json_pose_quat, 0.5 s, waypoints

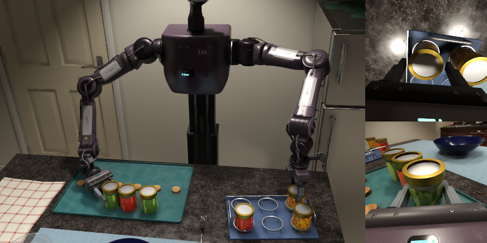R 528 -299 53, 63 75 -21, 76 -64 0, 63. L 478 425 97, -1 0 -100, 98 17 0, 82. Base. Camera 1720 225 1101, -85 -16 -49, -16 99 -4
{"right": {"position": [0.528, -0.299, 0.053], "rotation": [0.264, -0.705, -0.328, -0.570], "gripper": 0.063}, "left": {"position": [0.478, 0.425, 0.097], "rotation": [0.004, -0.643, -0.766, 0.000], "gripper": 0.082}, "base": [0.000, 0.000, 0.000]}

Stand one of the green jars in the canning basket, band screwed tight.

{"right": {"position": [0.493, -0.336, 0.081], "rotation": [0.265, -0.704, -0.328, -0.571], "gripper": 0.051}, "left": {"position": [0.470, 0.384, 0.135], "rotation": [0.002, -0.546, -0.838, -0.002]}}
